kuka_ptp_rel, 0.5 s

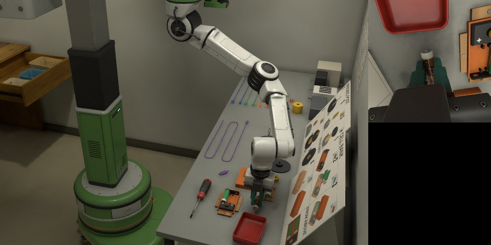R joints 8 67 101 63 -73 -71 17, 703 -390 37, -1 0 -100, -100 6 1, 17. Torso joints 532. Base. Camera 775 -1530 1008, -24 83 -50, 96 28 -1

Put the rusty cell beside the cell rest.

PTP_REL {A1 0.81, A2 -1.46, A3 -0.16, A4 -2.46, A5 0.63, A6 1.12, A7 1.26}
GRIP(29.7)
